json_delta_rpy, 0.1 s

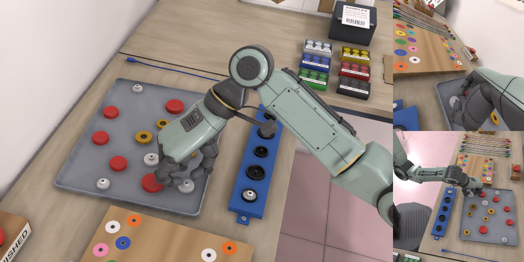R 515 -191 22, 0 0 -100, 94 34 0, 6, tips 22 38 129, 24 75 131, 8 52 89, -13 48 79. Camera 563 356 681, -8 -72 -69, -100 6 5

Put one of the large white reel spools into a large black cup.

{"arm": {"position": {"x": 0.1, "y": -0.1, "z": -0.8}}}
